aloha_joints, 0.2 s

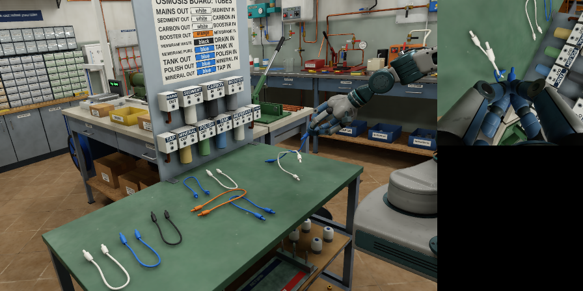R joints 108 -118 -20 140 -4 10 27, 405 -61 186, 73 21 -65, 68 -32 66, 2, tips 0 -8 160, 11 0 160, 0 13 157, -13 0 158. Torso joints 578. Base. Camera -133 903 538, 69 -64 -34, -70 -71 -8
[1.882, -2.066, -0.350, 2.451, -0.070, 0.175, 0.467, 0.01, 0.000, -0.008, 0.160, 0.011, 0.000, 0.160, 0.000, 0.013, 0.157, -0.013, 0.000, 0.158, 0.578, 0.000, 0.000, 0.000]

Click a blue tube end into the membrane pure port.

[2.018, -2.068, -0.349, 2.447, -0.205, 0.149, 0.697, 0.00, 0.000, 0.003, 0.155, -0.004, 0.000, 0.153, 0.000, 0.004, 0.153, -0.003, 0.000, 0.153, 0.578, 0.000, 0.000, 0.000]
